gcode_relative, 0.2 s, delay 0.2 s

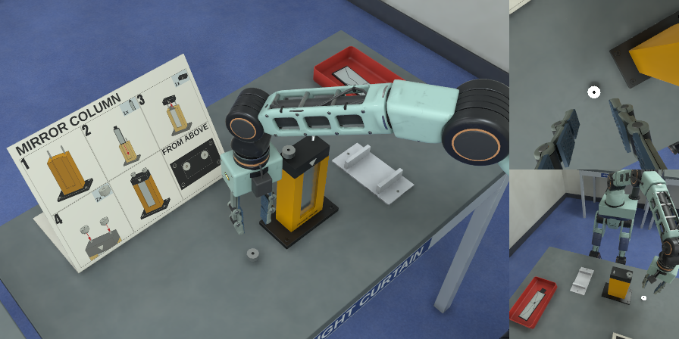R 624 298 142, 0 -1 -100, -29 -96 1, 45. Base. Camera 85 799 1128, 48 -45 -75, -69 -73 0

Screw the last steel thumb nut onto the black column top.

G91 G1 X0.3 Y0.6 Z-25.0 A0.1 B-0.1 C8.0 S45.1
